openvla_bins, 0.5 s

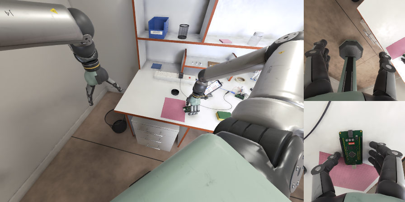R 299 59 797, 0 66 75, 17 74 -65, 73, tips 0 -46 145, 23 45 147, 0 45 147, -23 45 147. L -235 -34 513, 0 67 74, 85 -39 35, 126, tips 0 76 145, 23 -74 147, 0 -74 147, -23 -74 147. Base. Camera 650, 0 -67 -74

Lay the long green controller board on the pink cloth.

128 128 128 128 128 128 116 128 133 128 128 122 128 128 122 128 128 122 128 128 128 128 128 128 128 255 128 128 128 128 128 128 128 128 128 128 128 128 128 128 128
